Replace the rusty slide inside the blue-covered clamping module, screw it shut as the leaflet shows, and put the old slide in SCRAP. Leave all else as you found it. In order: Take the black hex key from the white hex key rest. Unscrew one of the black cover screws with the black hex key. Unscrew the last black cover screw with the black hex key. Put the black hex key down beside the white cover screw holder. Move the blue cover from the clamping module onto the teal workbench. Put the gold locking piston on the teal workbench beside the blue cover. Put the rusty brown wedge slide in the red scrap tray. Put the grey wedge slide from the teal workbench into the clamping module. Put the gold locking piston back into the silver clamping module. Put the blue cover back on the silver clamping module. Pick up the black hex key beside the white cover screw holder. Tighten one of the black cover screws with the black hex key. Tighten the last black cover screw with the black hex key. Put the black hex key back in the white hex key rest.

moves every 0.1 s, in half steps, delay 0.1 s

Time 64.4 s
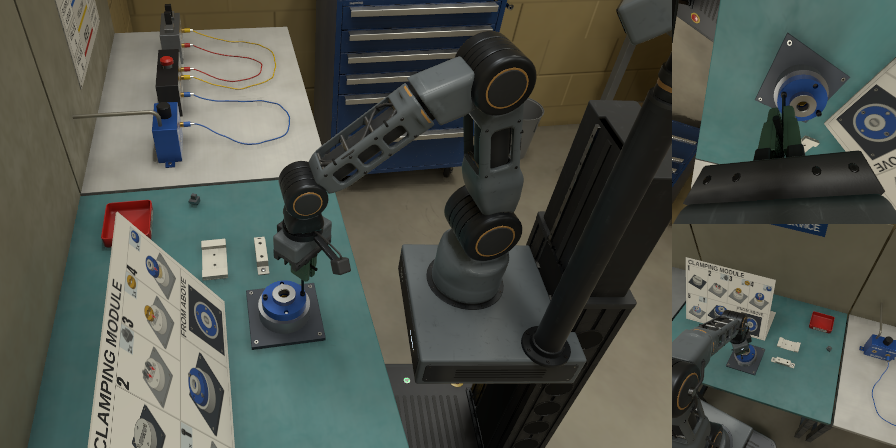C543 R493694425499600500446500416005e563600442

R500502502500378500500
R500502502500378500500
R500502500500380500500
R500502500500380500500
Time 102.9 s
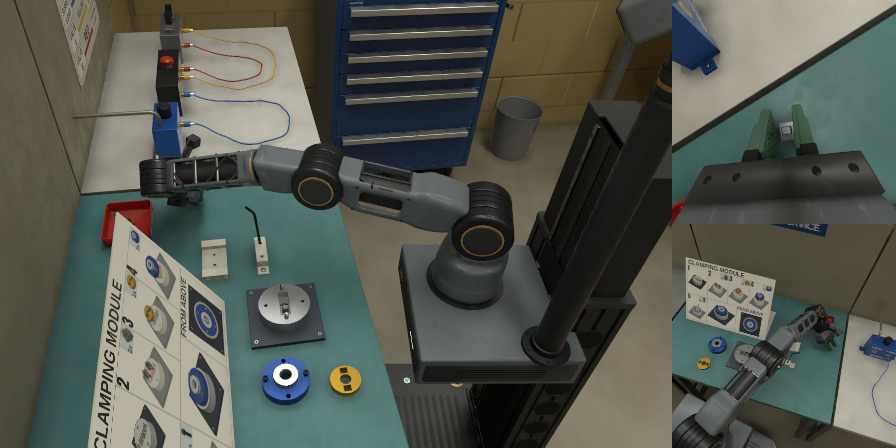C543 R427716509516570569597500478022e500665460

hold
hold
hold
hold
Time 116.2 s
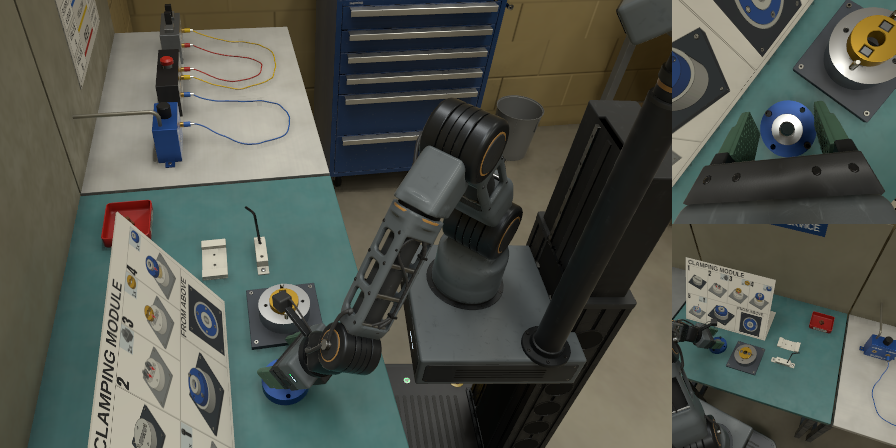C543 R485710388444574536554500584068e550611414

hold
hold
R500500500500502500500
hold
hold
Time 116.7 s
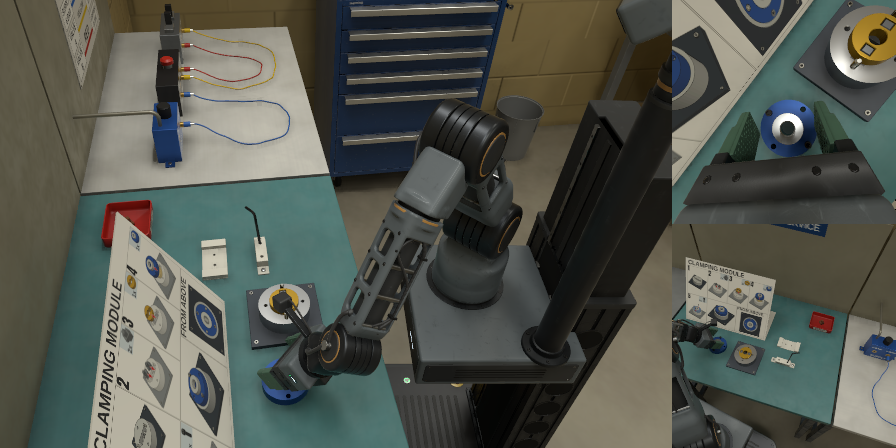C543 R485711388444575536554500584068e550612413

R500516502500500500488
R498530502
R498528500
R500516498
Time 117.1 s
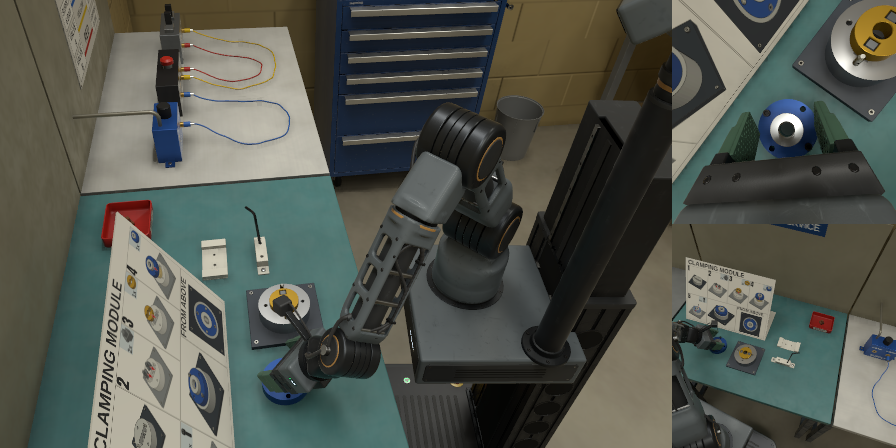C543 R485714388444574537555500584068e548613412

R500506500
R500502500
hold
R500500500500500500475
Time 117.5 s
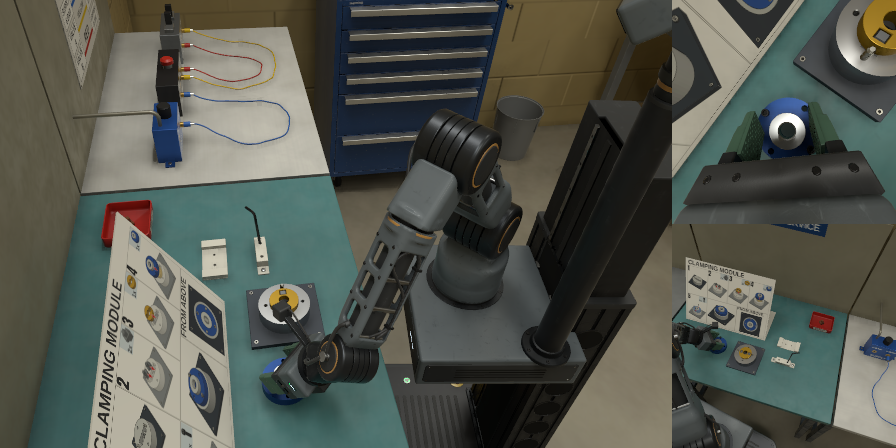C543 R484716388444575536555500584056e547614411

hold
hold
hold
hold
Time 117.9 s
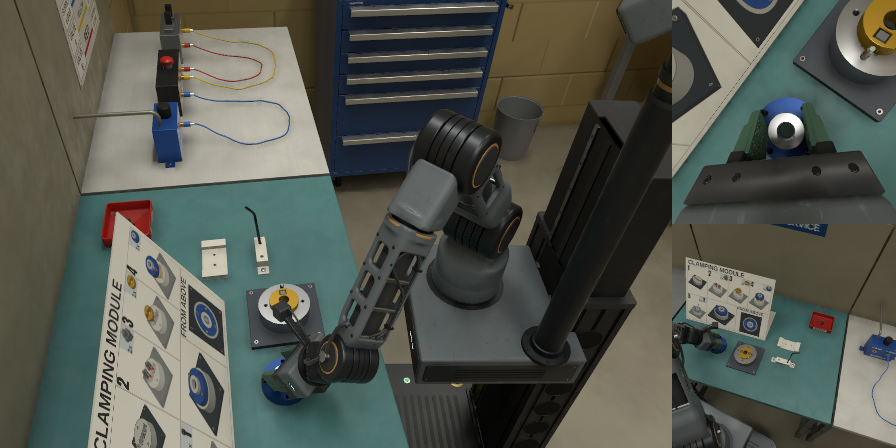C543 R484716388444575537555500584044e547614411

hold
R500480500
R500460506
R498444532
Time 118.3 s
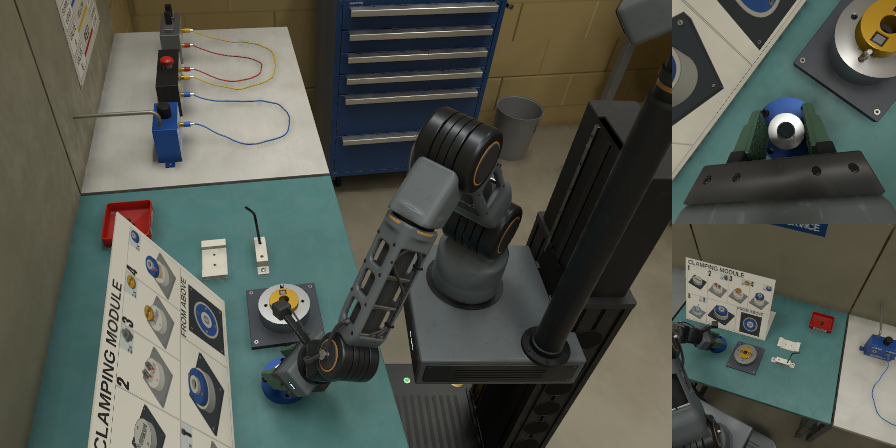C543 R484713388444575536555500584044e548613411

R496438560
R492444582
R494458592
R493470598
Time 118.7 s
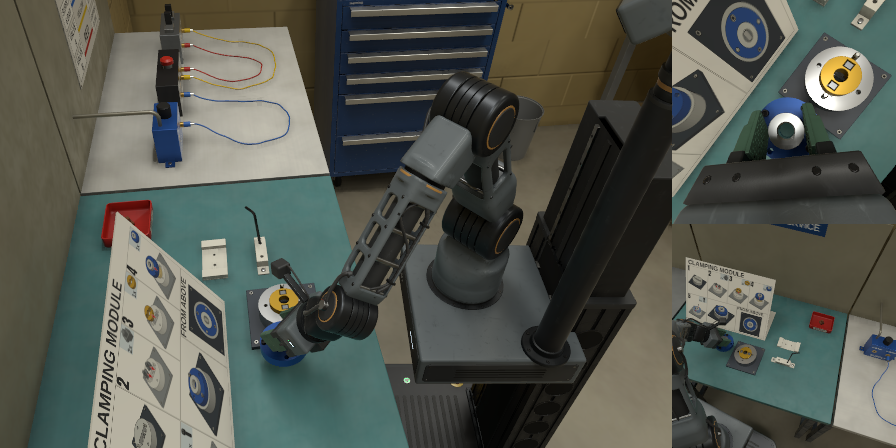C543 R483702401444575536555500584044e554606423

R493476596
R494488584
R495498568
R497506544500500498500
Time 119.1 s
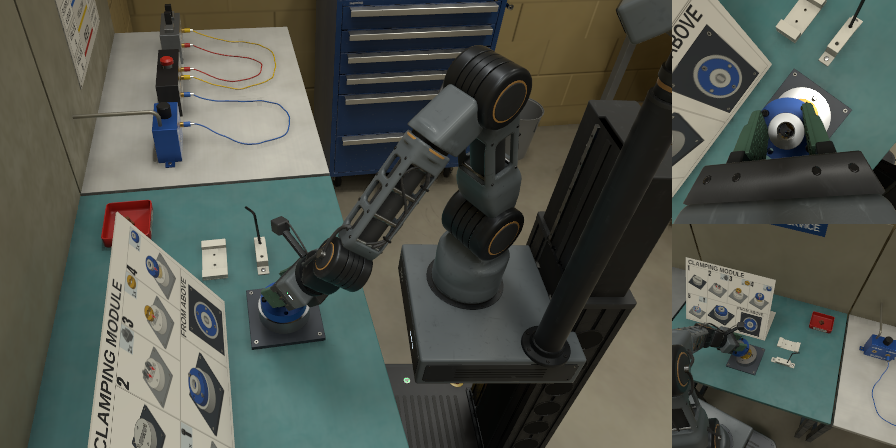C543 R482699421444574536555500584044e560602434

R498510524
R499510510
hold
hold
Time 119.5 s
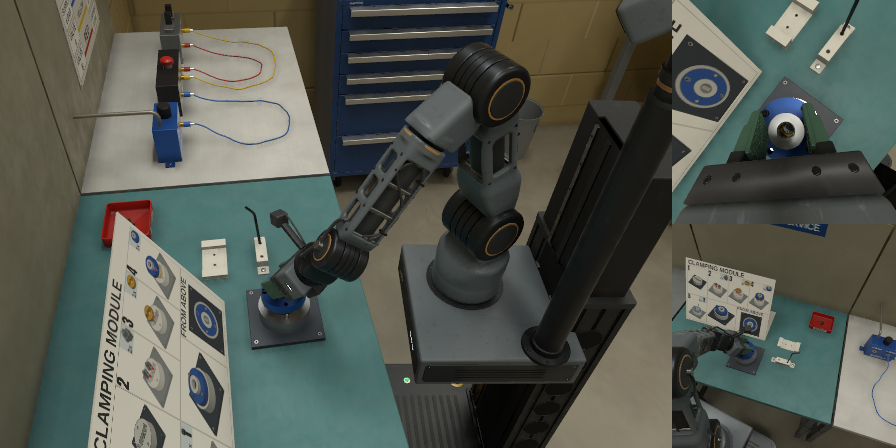C543 R481701425445575536555500584044e560602436

R500500500
hold
hold
hold
R502504500
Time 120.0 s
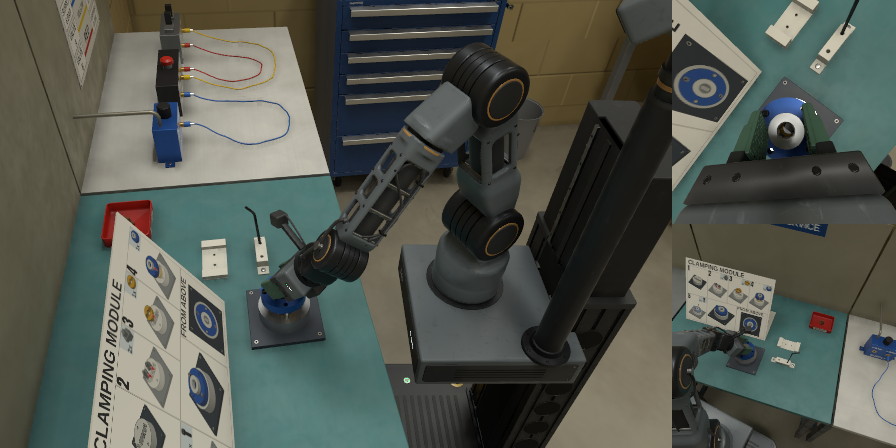C543 R481701426445575536555500584044e559602436

R502508500
R500512498
R500512498
R500514500
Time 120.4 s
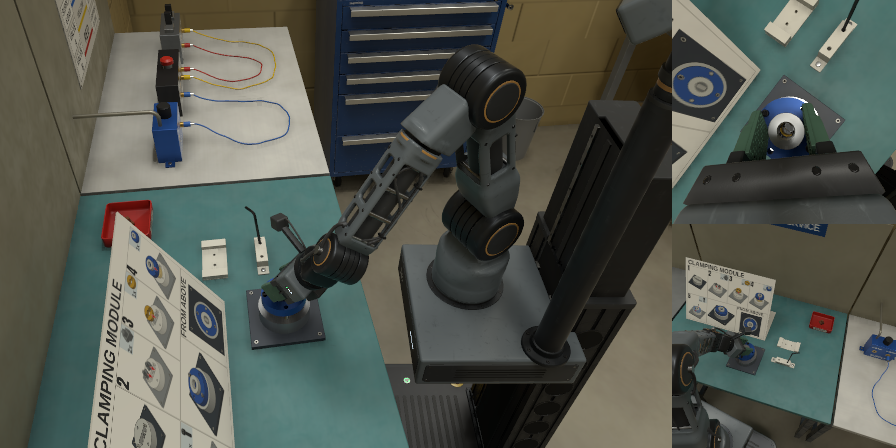C543 R481703425445575536555500584044e558602435

R502516500
R500512500
R500506500
R500504500
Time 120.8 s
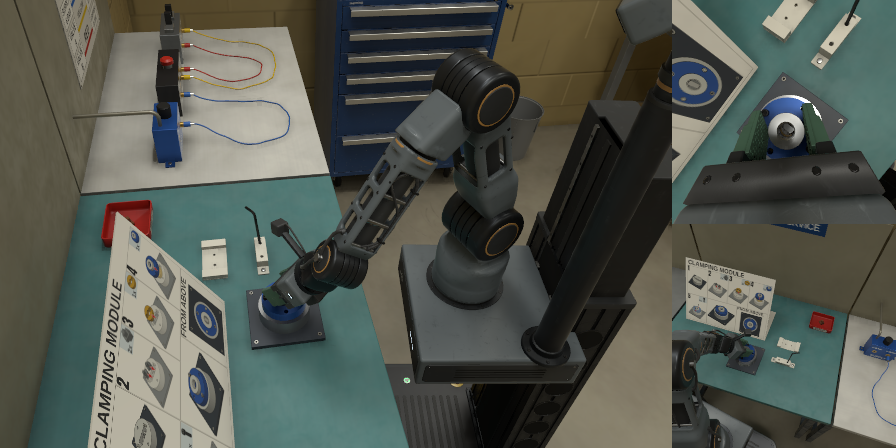C543 R481706425445575536555500584044e556603434

hold
hold
R500502500500500500514
R500502500500500500510
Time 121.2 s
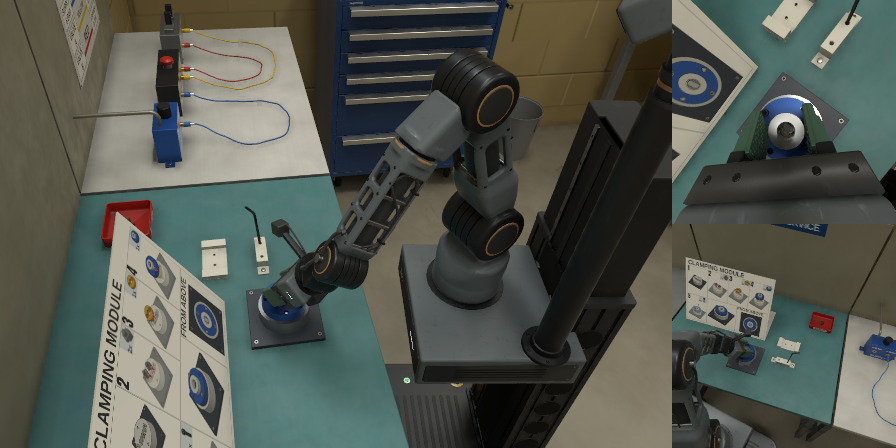C543 R481706425444575536555500584044e555603434

hold
hold
hold
hold
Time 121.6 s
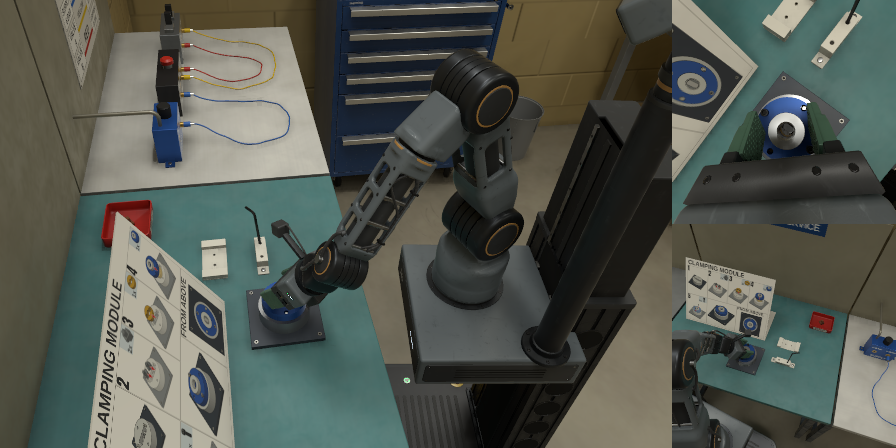C543 R481706425444575536555500584054e555603433

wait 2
R500482500
R498466506498502498481
R487468539485506485500
R477480575472512472500
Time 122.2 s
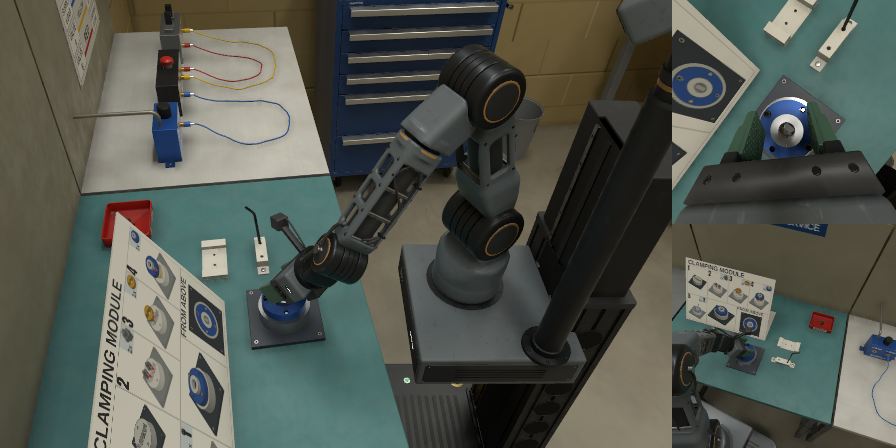C543 R481702427446577535555500583054e558602435

R470484590466514468500
R468486590466514466500
R468488592466514464500
R467490598465516461500
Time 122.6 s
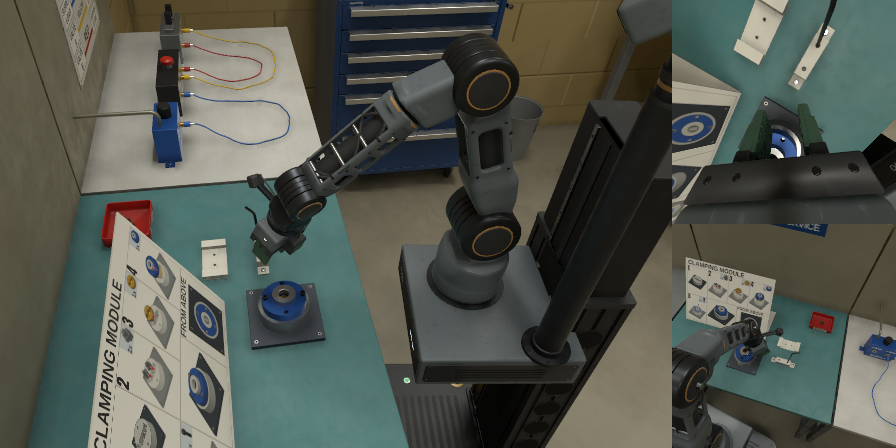C543 R475699446470594519565505576035e558602443

R467490598465518459500
R470492586470516464500
R477496569478512470500
R485498547485508479500
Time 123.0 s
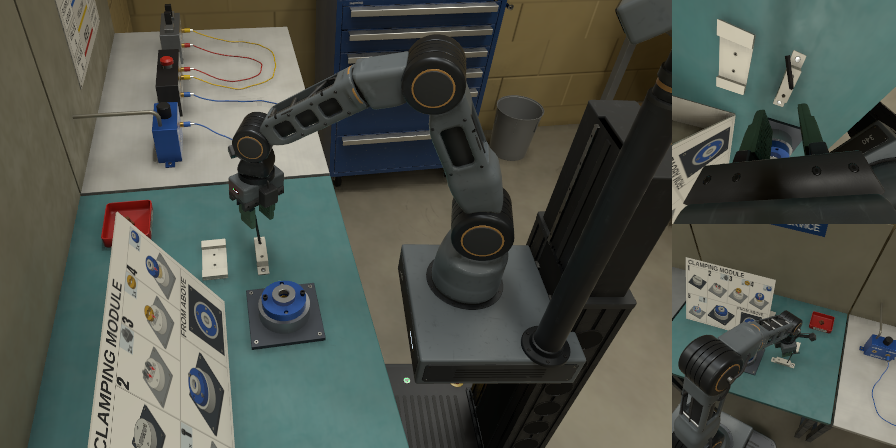C543 R468697466498600498575503567035e544607452

R490500529491506485500
R495502514
R500502506498500498500
R500500502500500500500
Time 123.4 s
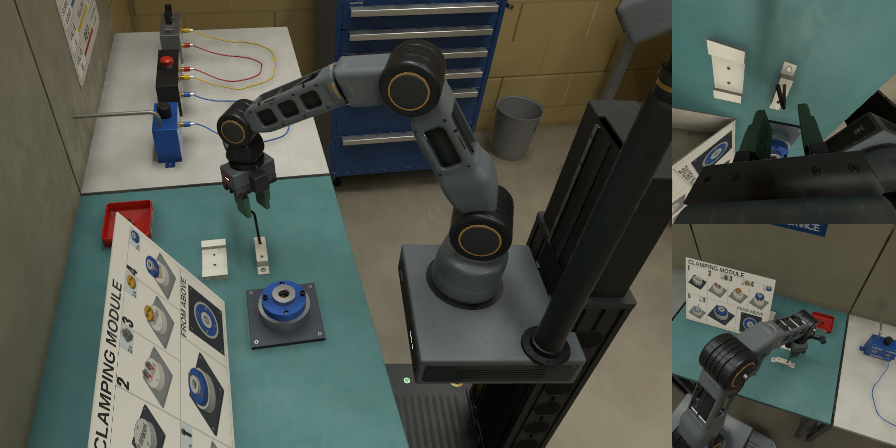C543 R466697472507599491577500564035e536611456

hold
hold
R500516500496498496486
R500534500492498493500
R502548498
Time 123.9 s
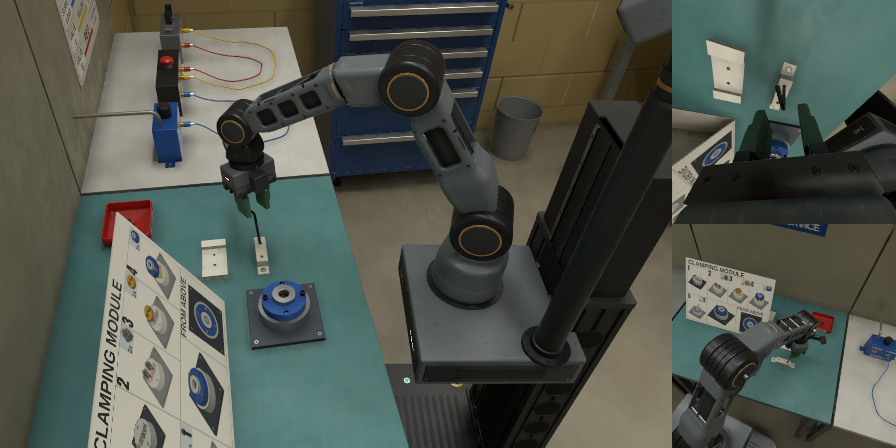C543 R466698472508599490577500564035e535612457

R504550494498500498500
R504538494
R502520496
R502506500
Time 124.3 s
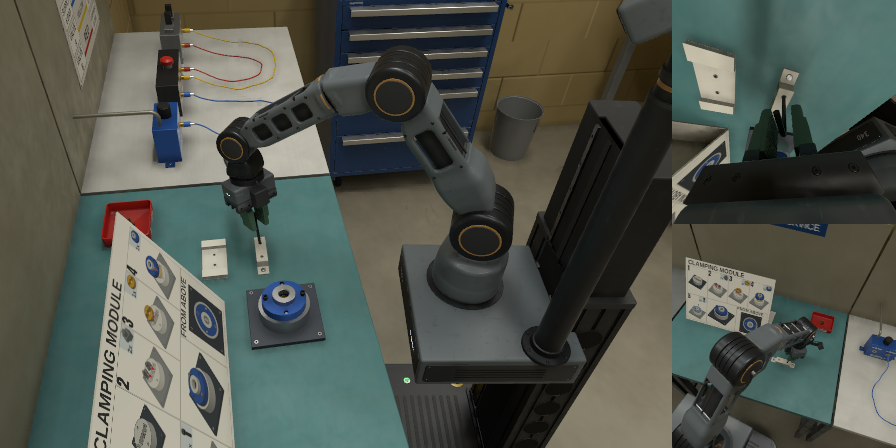C543 R467708471511599488576500565021e531615458

hold
R500500500
R500500500500500500479
hold
hold
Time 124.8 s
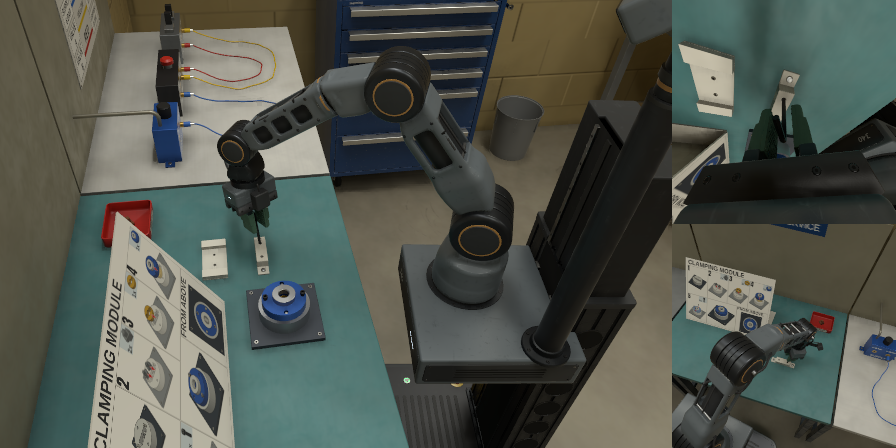C543 R467708471511599488576500565021e531615458

hold
hold
hold
hold
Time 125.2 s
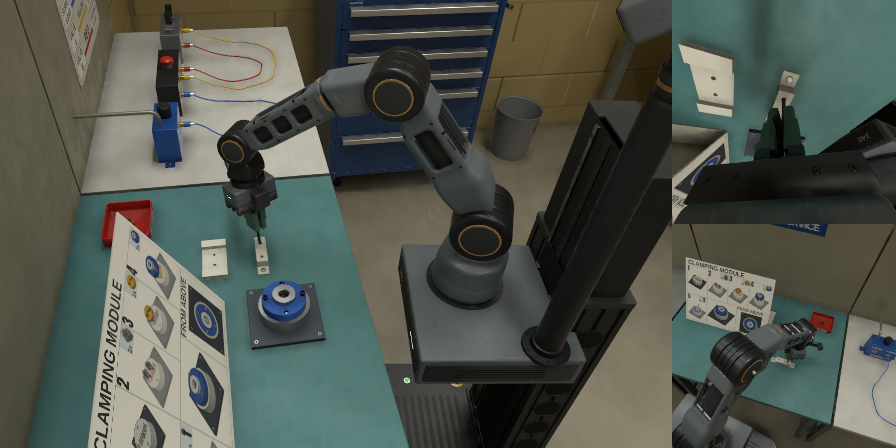C543 R467708471511599488576500565005e531615458

hold
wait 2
R496472504
R498444500500496502500
R519434463500476506500
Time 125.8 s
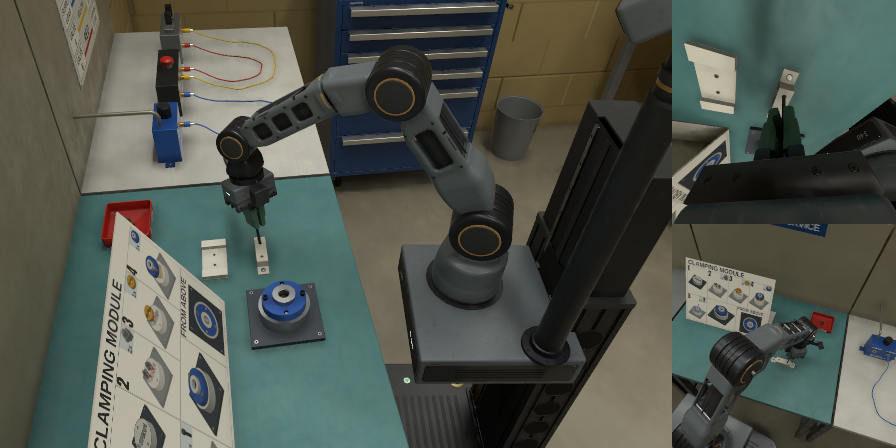C543 R466704471511599488576500565005e532615458

R546442421501456510500
R559456394503444512500
R566468388503438512500
R566478386505436510500
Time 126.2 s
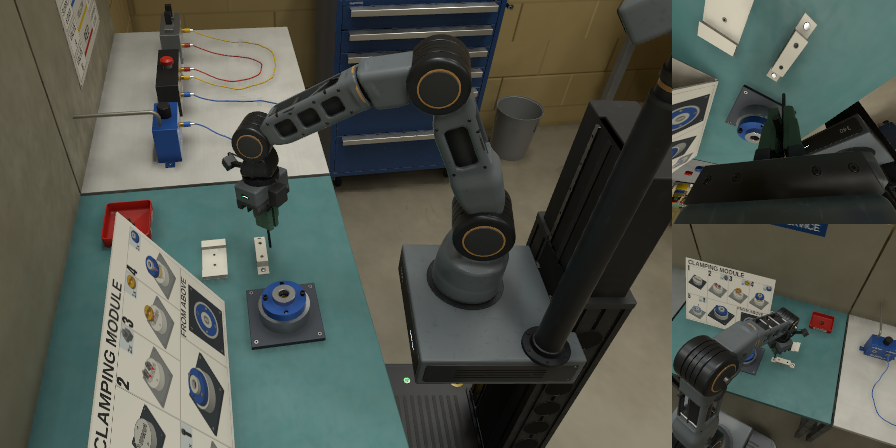C543 R476693454506600493551503586005e545606450

R566482390505438510500
R557488404503444508500
R545494423504456504500
R530498446502470502500
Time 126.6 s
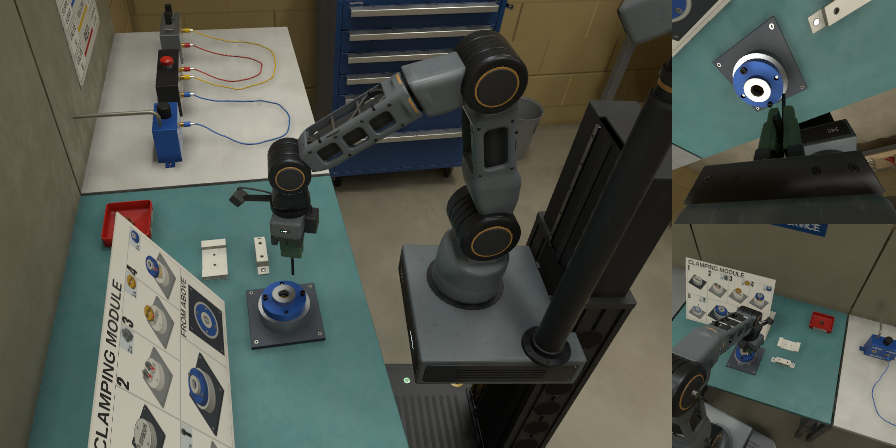C543 R489690432501600498510501600005e561601444

R520500465502480502500
R511502483500490502500
R505502490500496500500
R500502496
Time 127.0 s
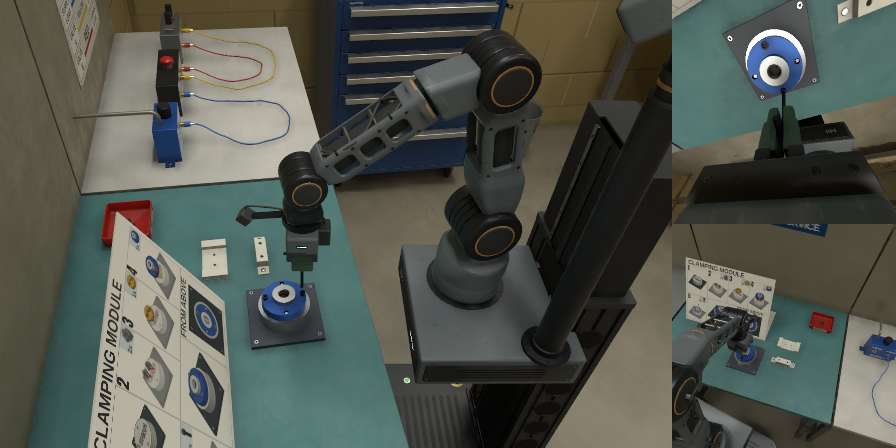C543 R493690426499600500497500600005e565600443

hold
hold
hold
R500504500
R500510502
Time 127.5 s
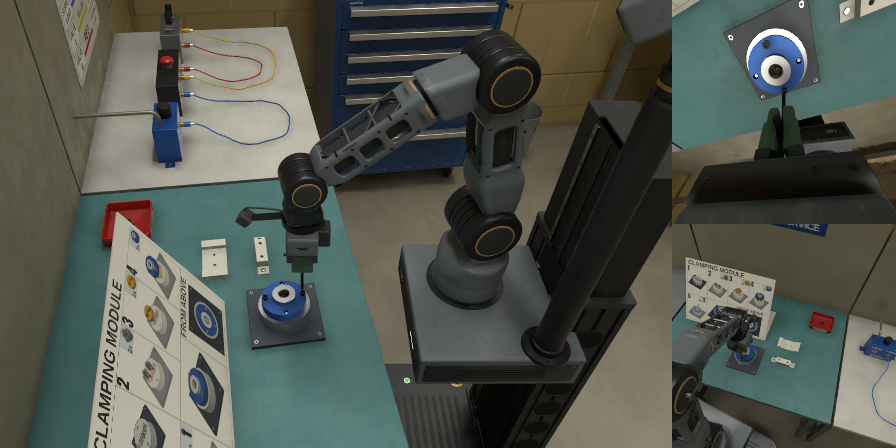C543 R493690425499600500497500600005e565600443

R500516502
R500518500
hold
R500504500
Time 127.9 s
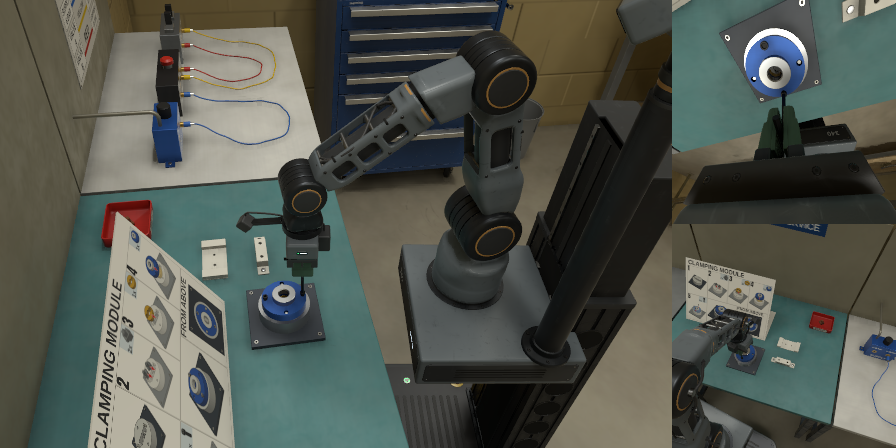C543 R493694425500600500497500600005e564600443

hold
hold
R500500500500548500500
R500502500500598500500
R500502500500616500500
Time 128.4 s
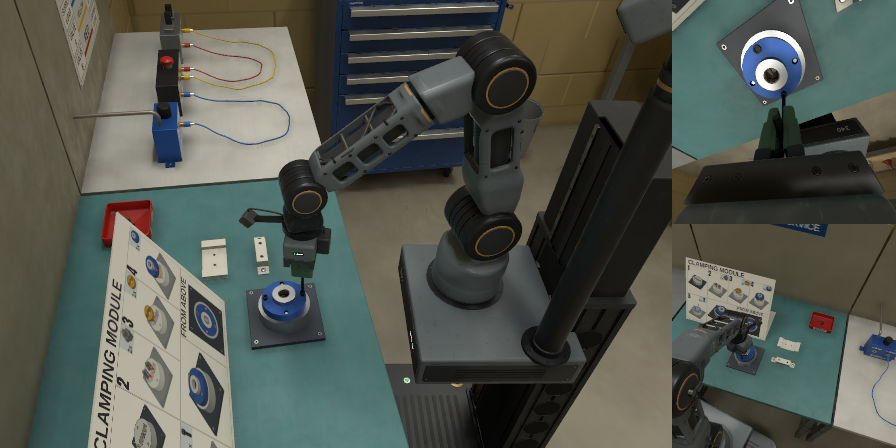C543 R493694425499600500520500598005e563600443

R500502500500618500500
R500502500500620500500
R500502500502620500500
R500502500502620500500
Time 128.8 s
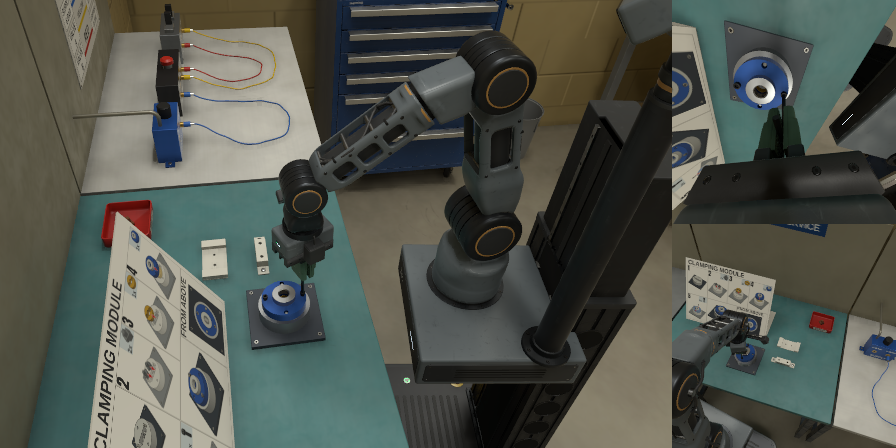C543 R493694425499600500589501546005e564600443

R500502500500618500500
R500502500500620500500
R502502500500620500500
R502502500500618500500
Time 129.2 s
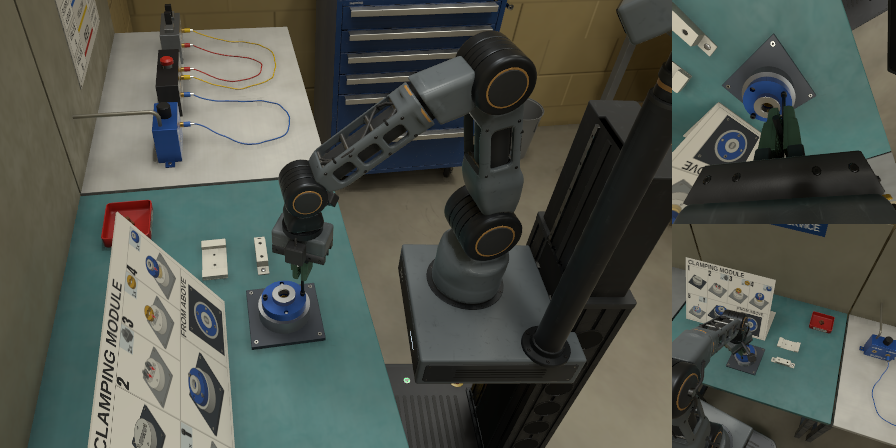C543 R493694425499600500592501461005e563600443

R502502500500618500500
R500502500500620500500
R500502500500620498500
R500502500500618498500
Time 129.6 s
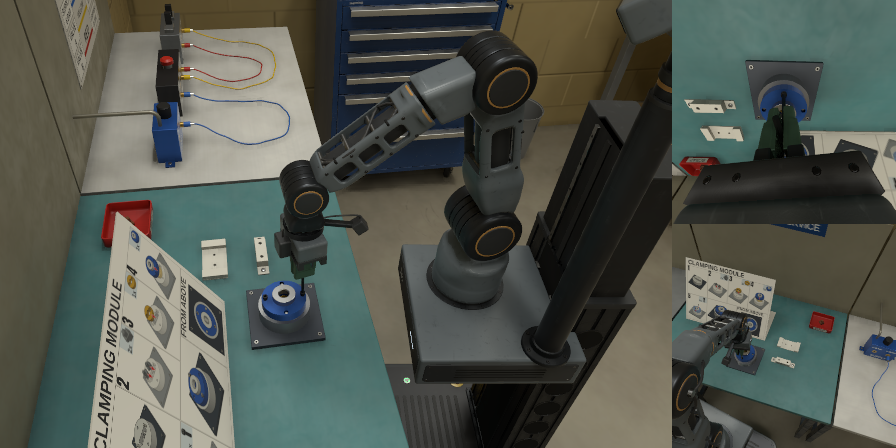C543 R493694425499600500528501404005e564600443

R500502500500620500500
R502502500500620500500
R500502498500618500500
R500502498500620500500
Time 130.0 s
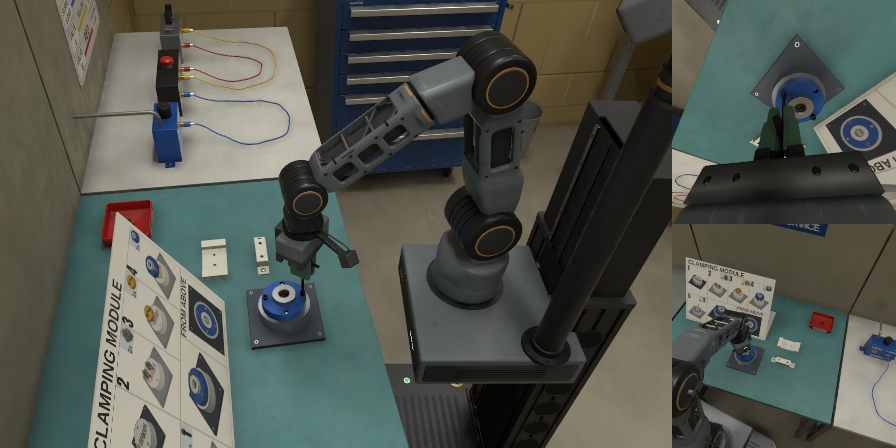C543 R493694425499600500444500417005e563600443

R500502498500620500500
R500502500498620500500
R500502500498620500500
R500502500500620502500
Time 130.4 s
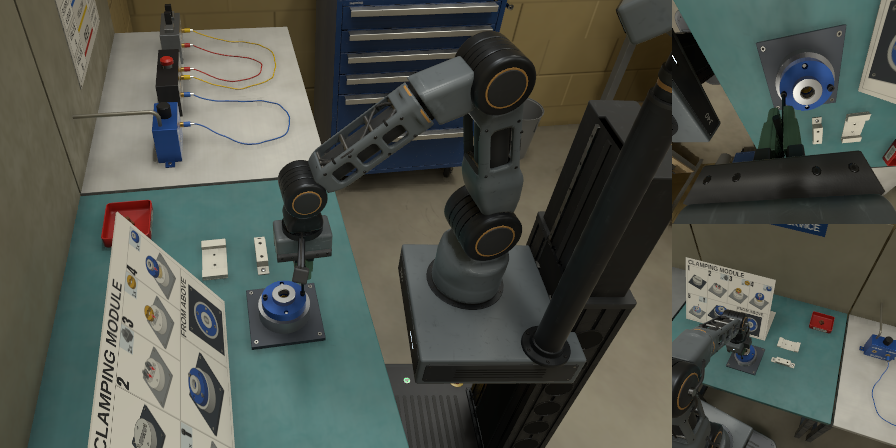C543 R493694425500600500400500491005e563600442

R500500498500612500500
R500492498500570500500
R500486500500518500500
R500486500500456500500
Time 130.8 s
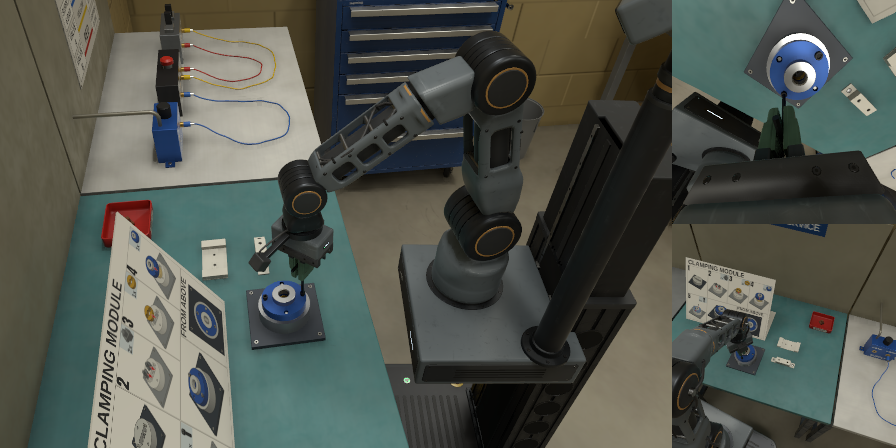C543 R493693425500600500415499552005e564600443

R500496500498408500500
R498500500500384500500
R500500500500382500500
R500500500500380500500
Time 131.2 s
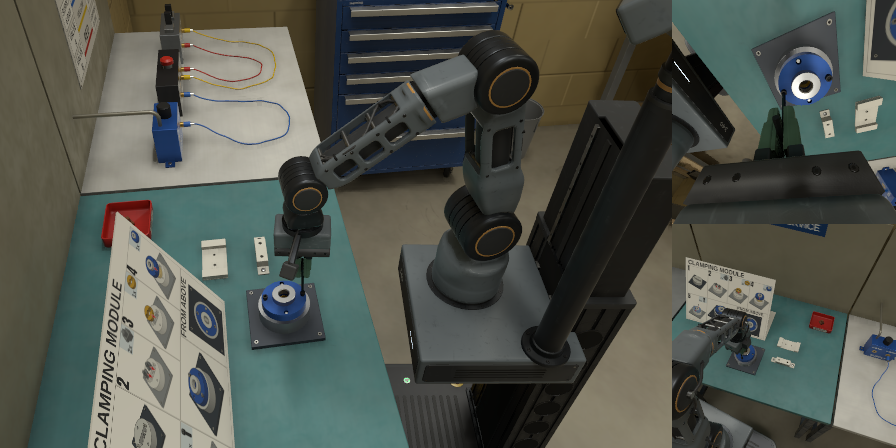C543 R493692425499600500401499488005e564600443

R500500500500380498500
R500500500500380498500
R500500500500382500500
R500500500498380500500
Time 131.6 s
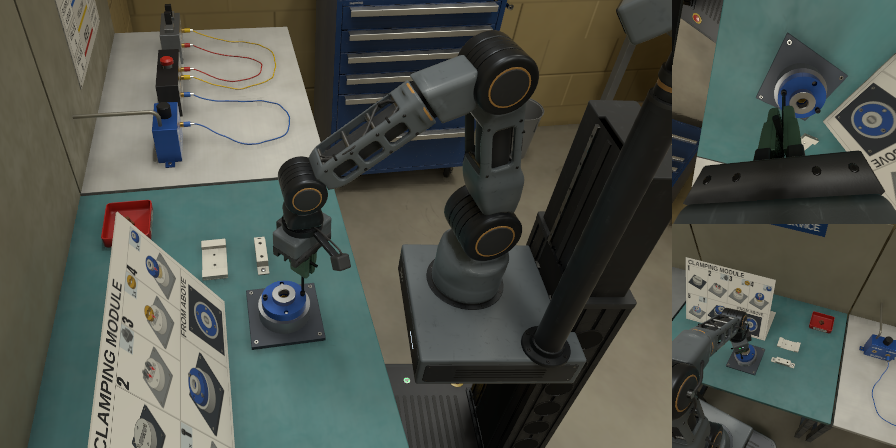C543 R493692425499600500447500415005e564600443

R502500500500380500500
R500500500500382500500
R500500500500382500500
R500500502500380498500
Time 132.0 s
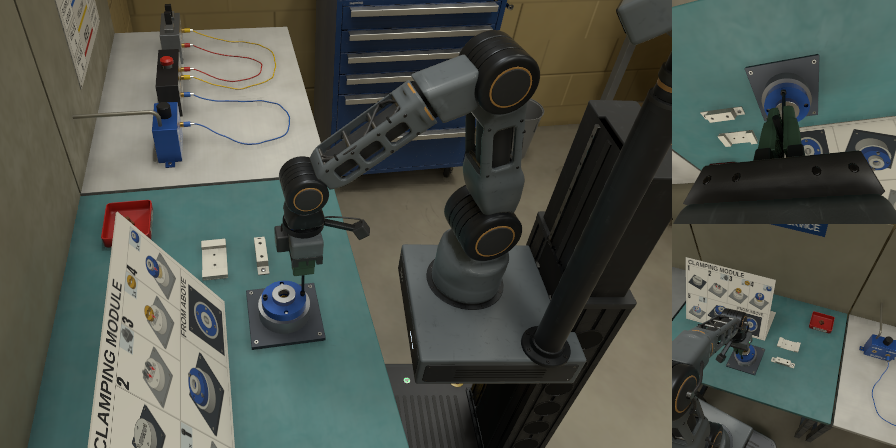C543 R493692425499600500531500405005e565600443

R500500502500380498500
R500500500500380500500
R500500500500382500500
R500500500500382500500
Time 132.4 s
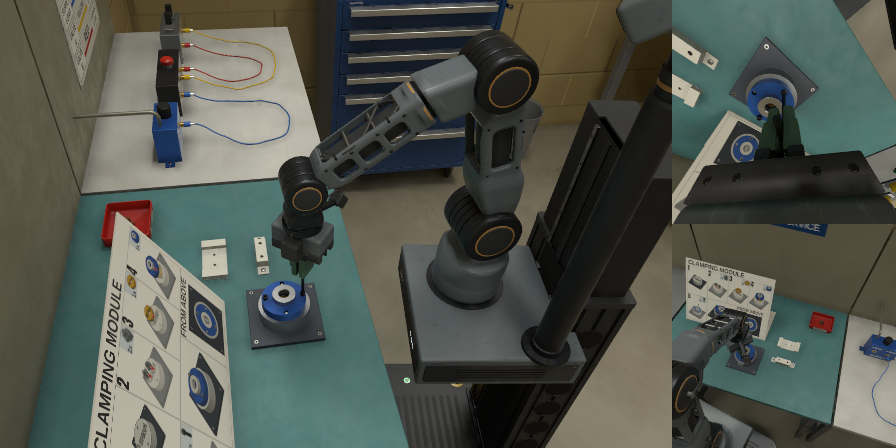C543 R493692425499600500593501464005e564600443

R500500500500380500500
R500500500500380500500
R500498500500382500500
R498498500500382500500
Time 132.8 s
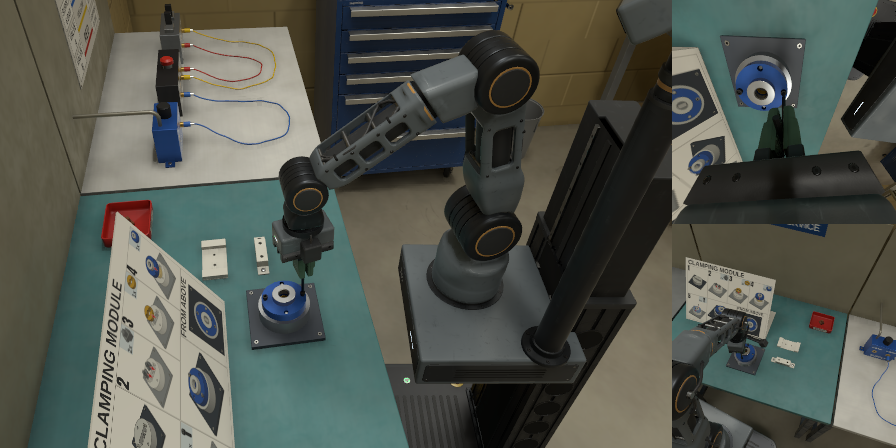C543 R493692425499600500587501549005e565600443

R498500500500380500500
R500500500500380498500
R500502500500388498500
R500508500498430500500
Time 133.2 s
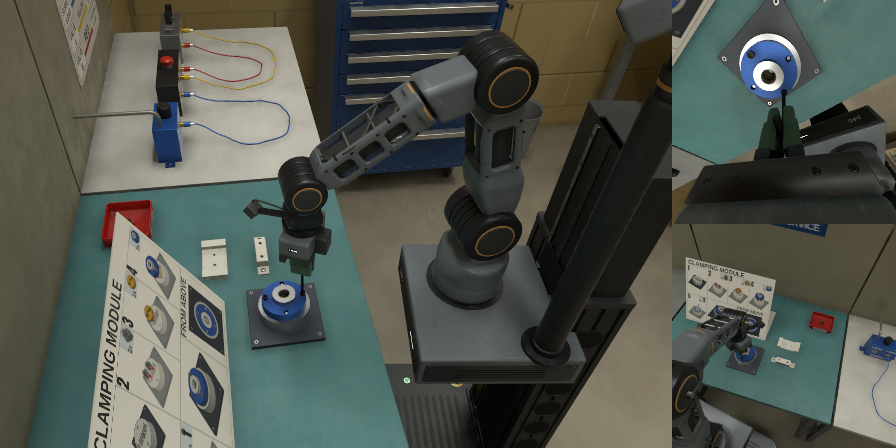C543 R493692425499600500518500598005e564600443

R500514500498472500500
R500510502
R500504500
hold
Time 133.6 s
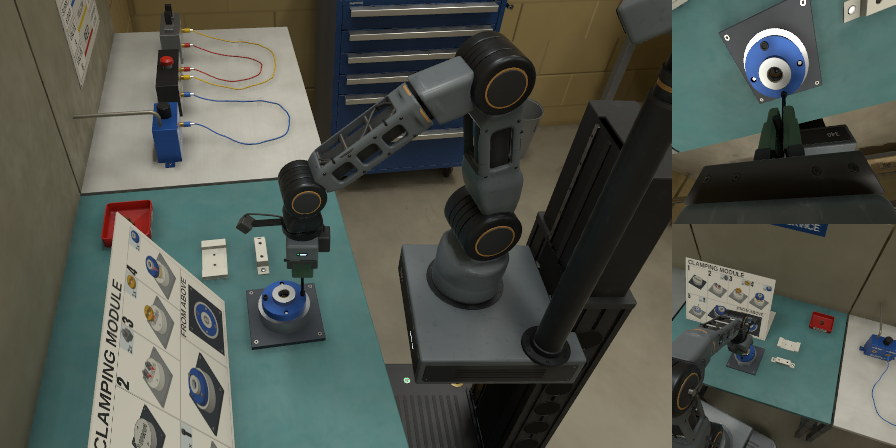C543 R493694425500600500496500600005e563600442

hold
R500502500500550500500
R500502500500598500500
R500502500500618500500
R500502500502618500500
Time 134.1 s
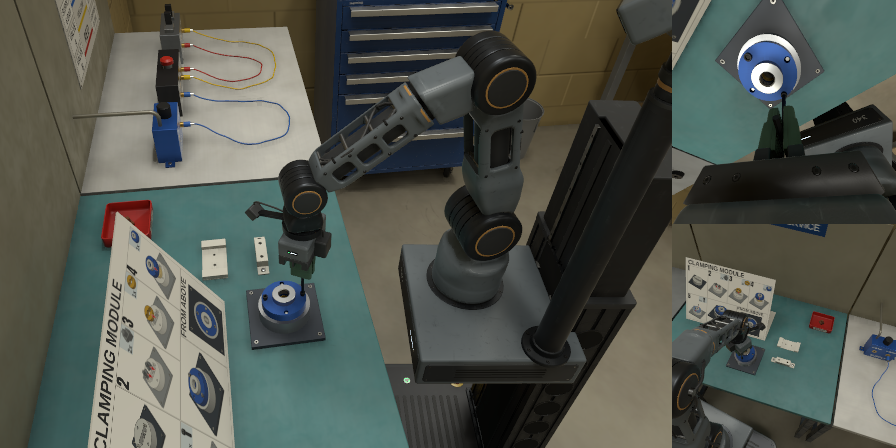C543 R493694425499600500541501591005e563600443

R500502500502620500500
R500502500500620500500
R500502500500620500500
R502502500500620500500
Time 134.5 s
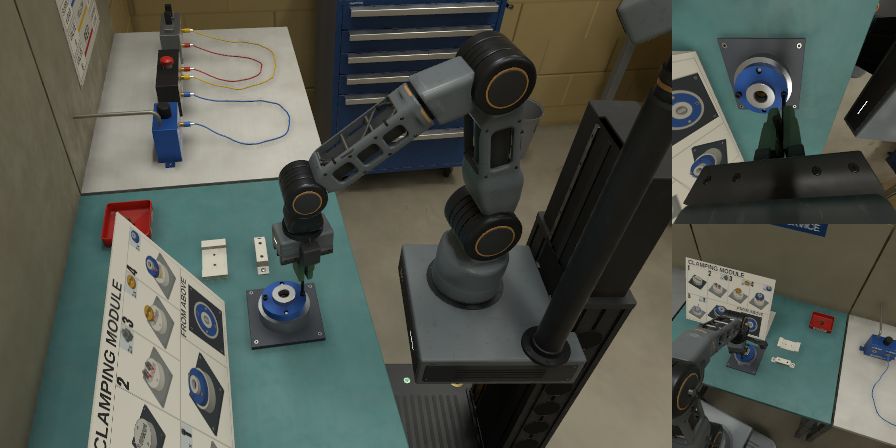C543 R493694425499600500597501526005e563600443

R502502500500620500500
R502502500500618500500
R500502500500620500500
R500502500500620498500
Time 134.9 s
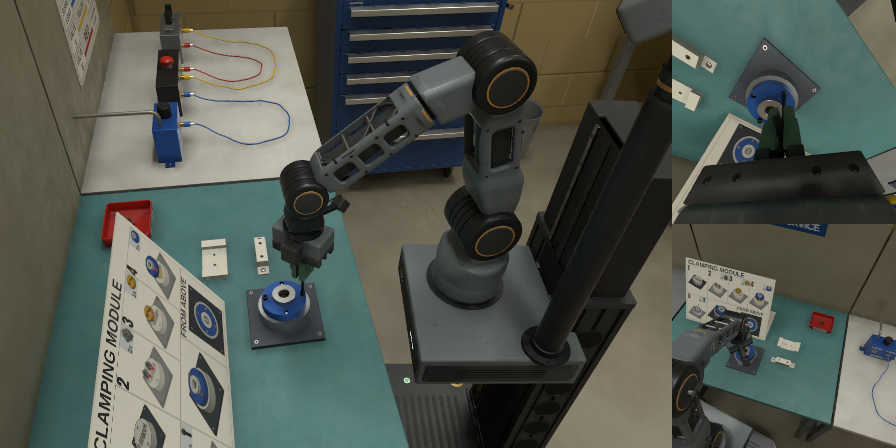C543 R493694425499600500581501442005e564600443

R500502500500620498500
R502502500500618500500
R502502500500618500500
R502502498500620500500
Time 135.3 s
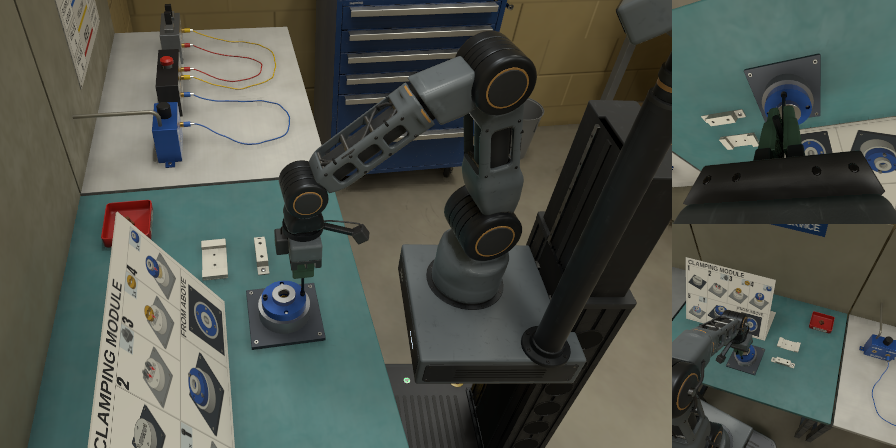C543 R493694425499600500507500400005e564600443

R500502498500620500500
R500502498500618500500
R500502500498620500500
R500502500498620500500
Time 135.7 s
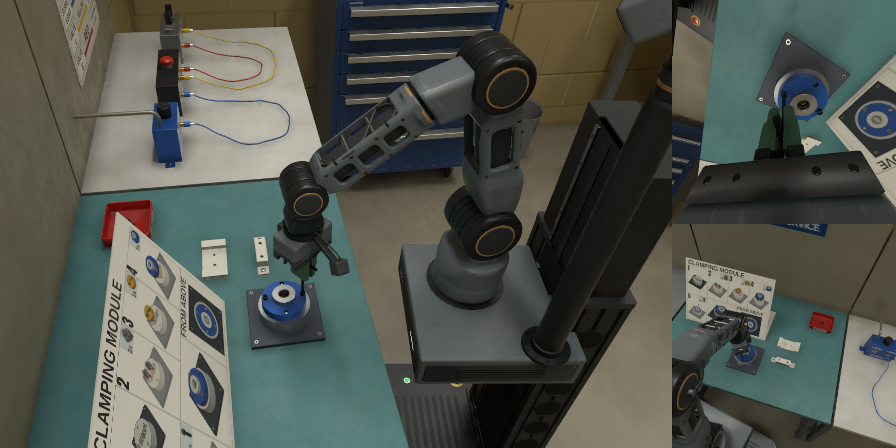C543 R493694425499600501427500432005e563600442

R500502500498620500500
R500502498500618500500
R500502498500618500500
R500500500500612500500
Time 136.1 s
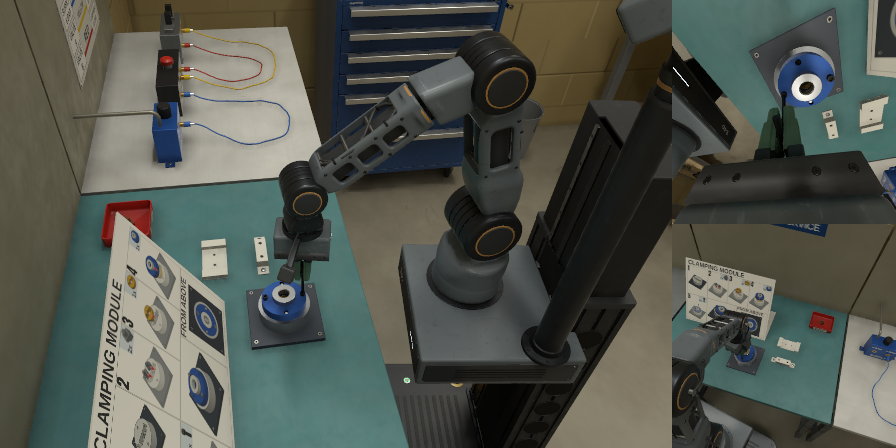C543 R493694425499600501401499513005e563600442

R500494500498570500500
R500486500498518500500
R500486498500456500500
R500494498500406500500
